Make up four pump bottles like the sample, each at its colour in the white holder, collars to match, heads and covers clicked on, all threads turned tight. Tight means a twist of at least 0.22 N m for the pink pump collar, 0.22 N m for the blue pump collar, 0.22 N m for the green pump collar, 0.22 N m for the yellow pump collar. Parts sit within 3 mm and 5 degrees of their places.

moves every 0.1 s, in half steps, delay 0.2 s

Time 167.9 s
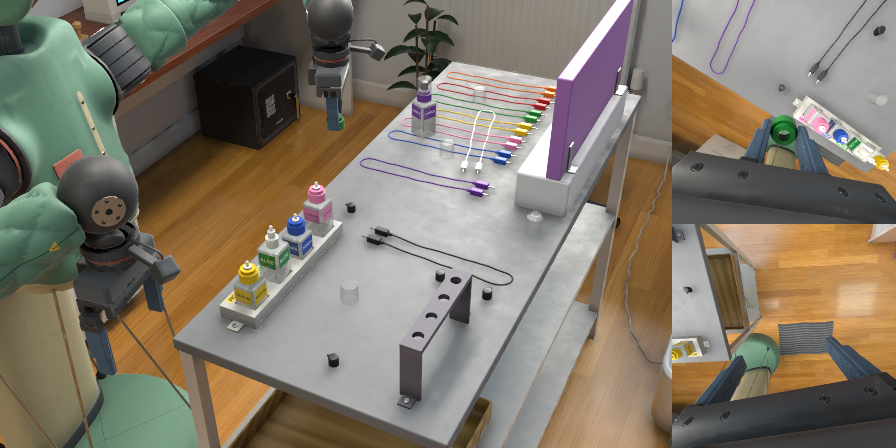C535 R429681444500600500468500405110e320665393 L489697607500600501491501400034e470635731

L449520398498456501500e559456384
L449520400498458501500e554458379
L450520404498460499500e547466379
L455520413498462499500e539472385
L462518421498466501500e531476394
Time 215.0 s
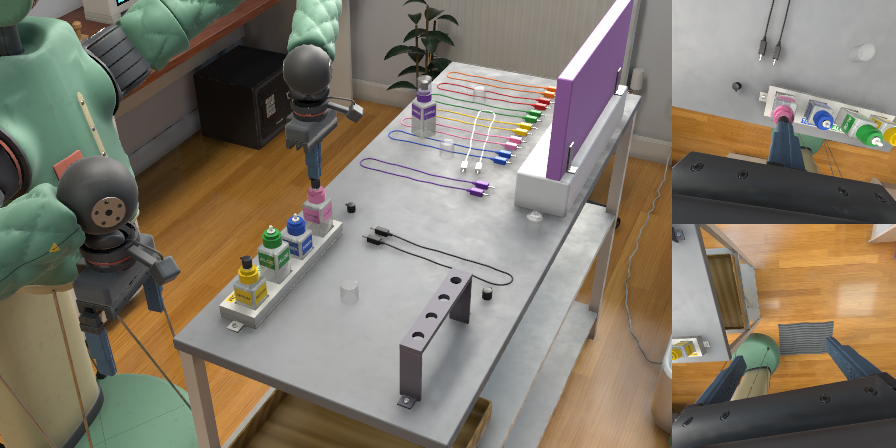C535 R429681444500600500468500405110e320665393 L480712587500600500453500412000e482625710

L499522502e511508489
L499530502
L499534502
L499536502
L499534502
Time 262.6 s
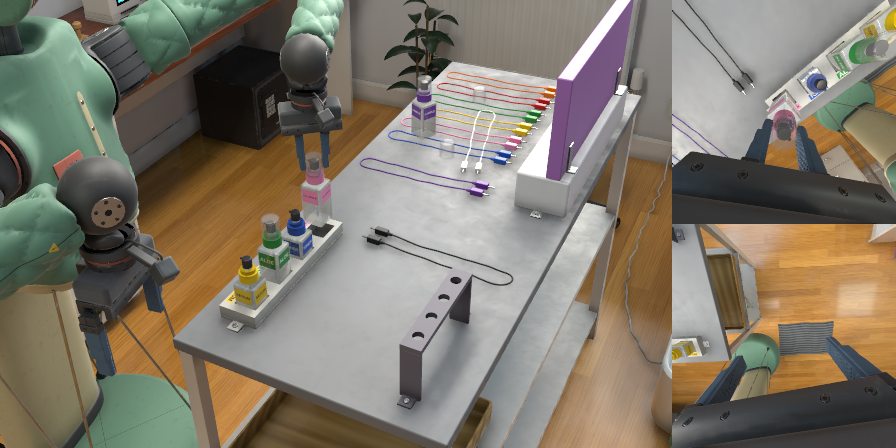C535 R429681444500600500468500405110e320665393 L480707587501600501401501485032e485636712

L499522502
L499520502
L499520502
L499518502e507506494
L499514502
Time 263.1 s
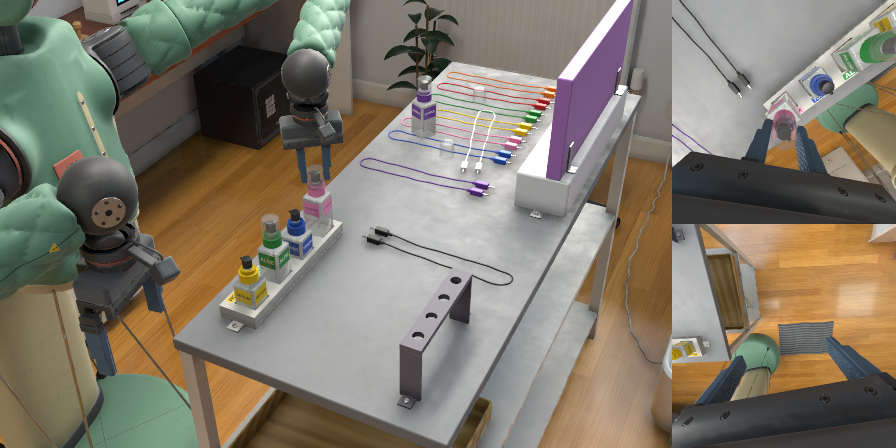C535 R429681444500600500468500405110e320665393 L481714587501600501401502485032e487640711

L499506502
hold
hold
L499500502498500501516
hold
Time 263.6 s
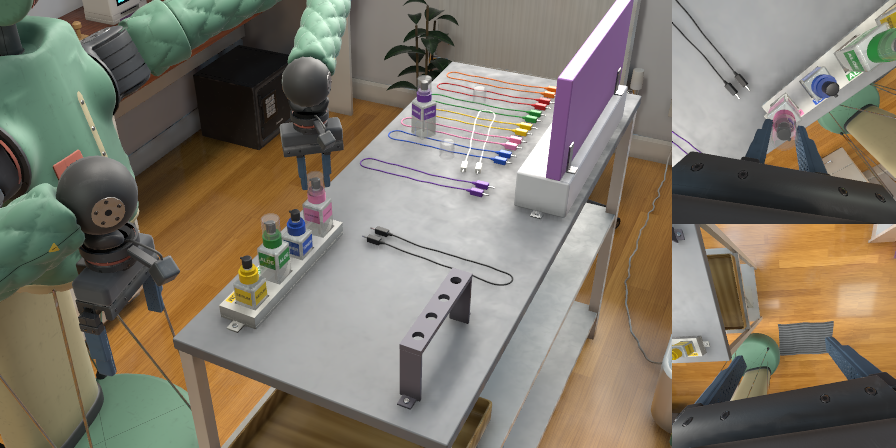C535 R429681444500600500468500405110e320665393 L481717587502600501401502485032e487641711

hold
hold
L499492502
L499480502
L502462508500500500503
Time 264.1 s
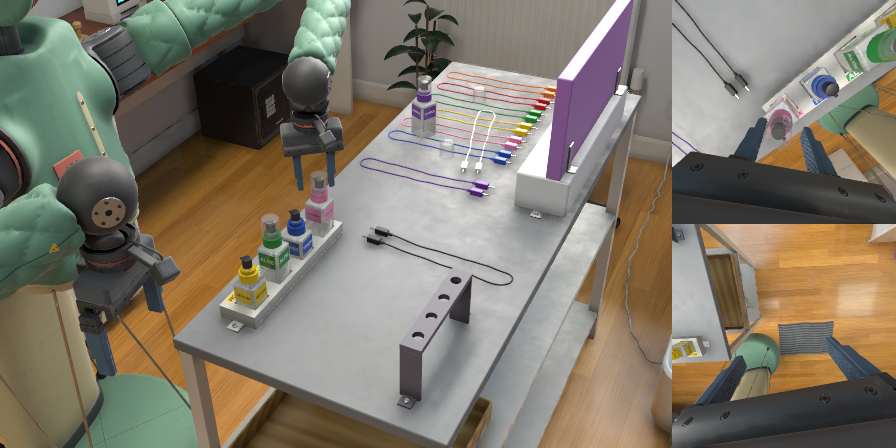C535 R429681444500600500468500405110e320665393 L481717587501600500401501485048e487641711

L511444518500502500500
L532452539500508500500e475494536
L559482569500514500500e463518560
L572510586500516500500e460542571
L580524592500516500500e459548569
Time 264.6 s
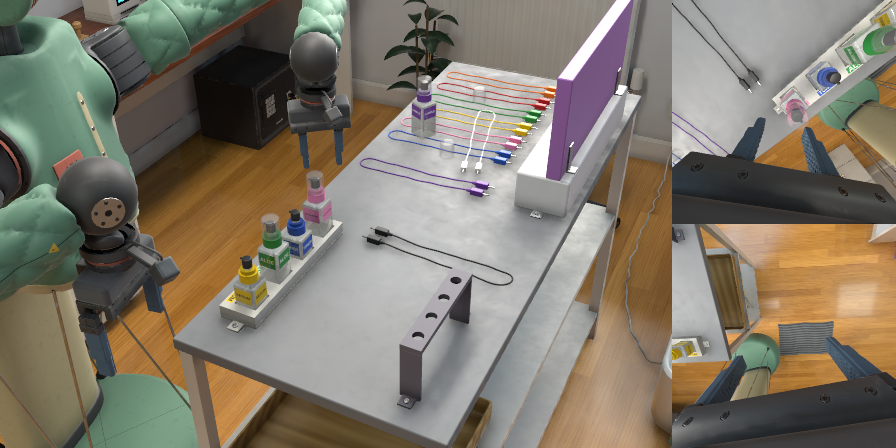C535 R429681444500600500468500405110e320665393 L486707593501600500401501489051e483639717

L579530590500516500500e461544561
L576532587500516500500e463540552
L574532585501516498500e466536543
L574534587501516498500e469536538
L577536589500516500500e472532533
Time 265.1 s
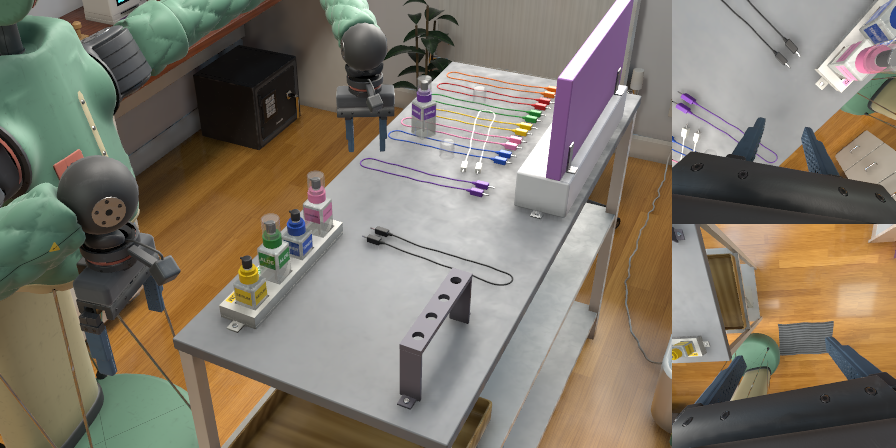C535 R429681444500600500468500405110e320665393 L508715617500600499400500504051e470650736

L574538585500516500500e478528525
L576538587501516498500e484526517
L575538583501516498500e487520514
L573538584500516500500e492518508
L574538585500516500500e495518505
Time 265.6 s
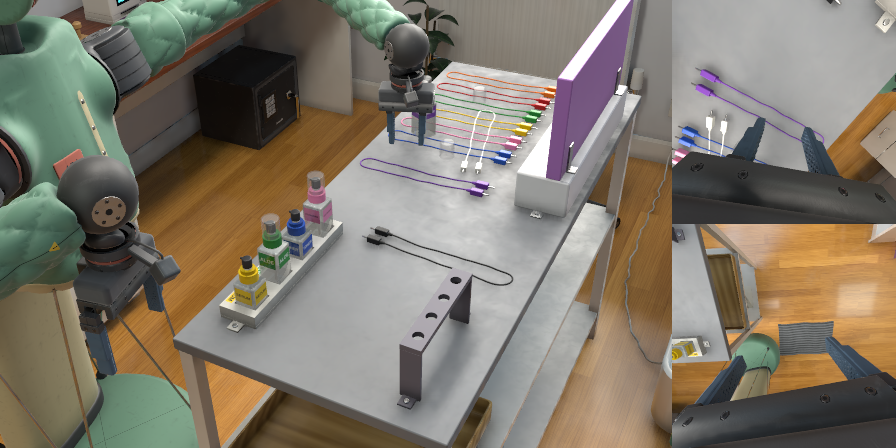C535 R429681444500600500468500405110e320665393 L529726641500600499402501520051e461659746

L570536580499516498500e502514499
L561534570501514498500e507512496
L548526555502510499500e510506493
L531514535500506500500
L516506519
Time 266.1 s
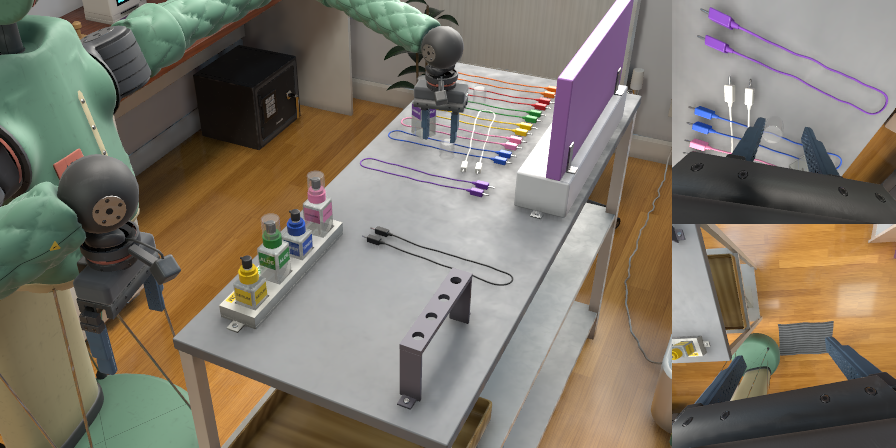C535 R429681444500600500468500405110e320665393 L548737662500600499406500534051e458664749

hold
hold
hold
hold
L500496500
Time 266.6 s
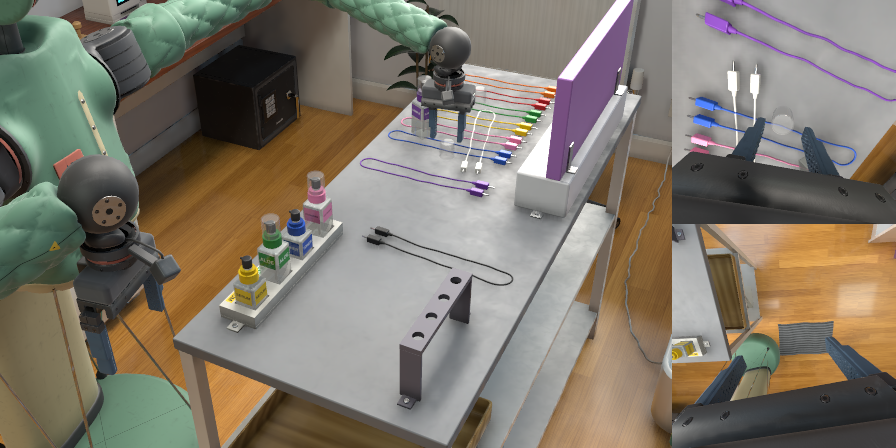C535 R429681444500600500468500405110e320665393 L552739666500600499407500536051e458664749

L500498500
L498502499
L498510499
L499522498502502499500
L499528498
L500524500
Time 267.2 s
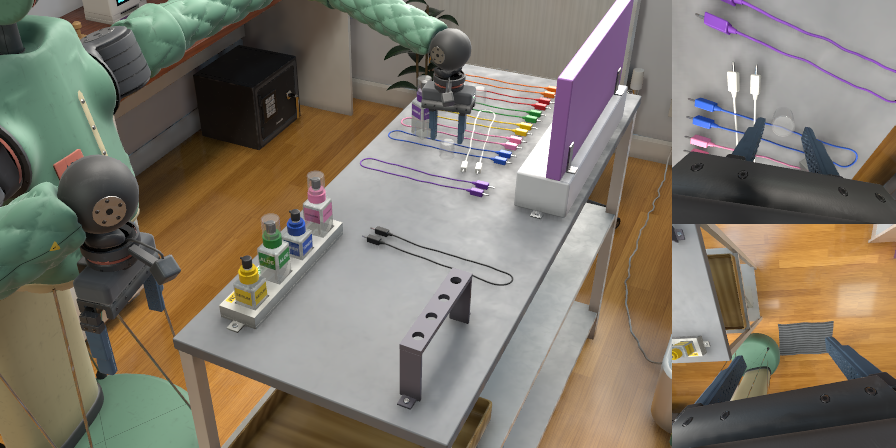C535 R429681444500600500468500405110e320665393 L552740666500600499407500536051e458665749

L500514500499500498473
R496498501 L498506501
hold
hold
hold
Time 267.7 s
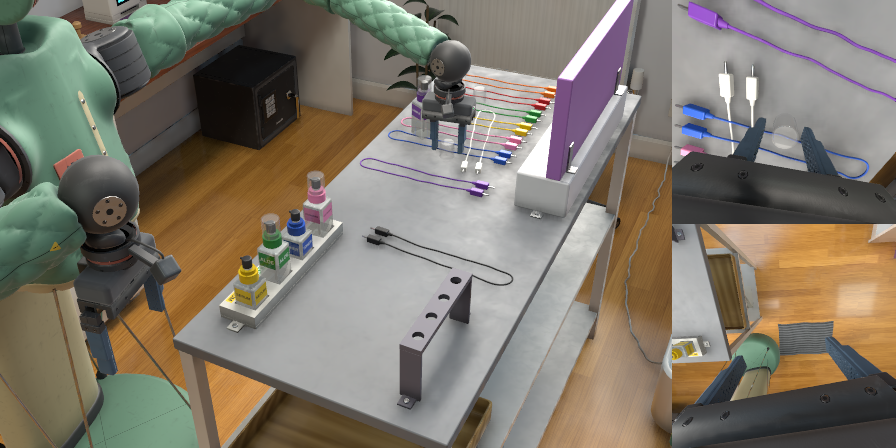C535 R429681444500600500468500405110e320665393 L552746665501600500407501537039e459666749

hold
L498494499
L498484499500500500490
L497470497
L485450483e505482495
L468434465
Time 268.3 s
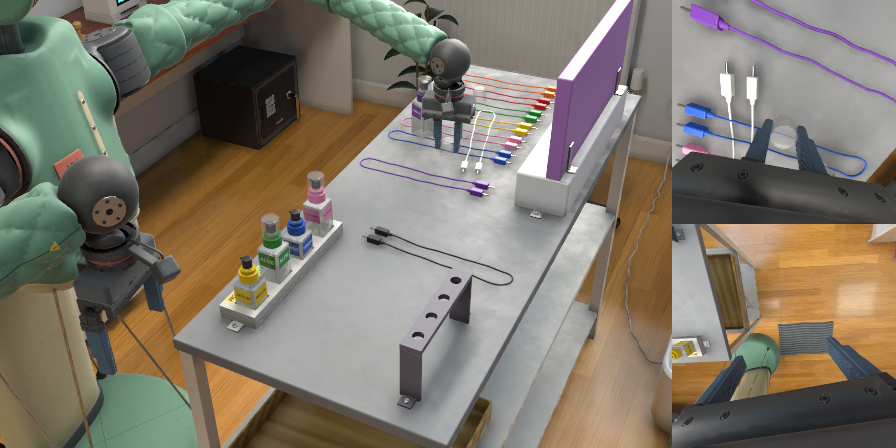C535 R429681444500600500468500405110e320665393 L552744665500600500407500537032e459666749

L452428445
L437432428
L433438423
L431442422e521474480
L429446418e525470477
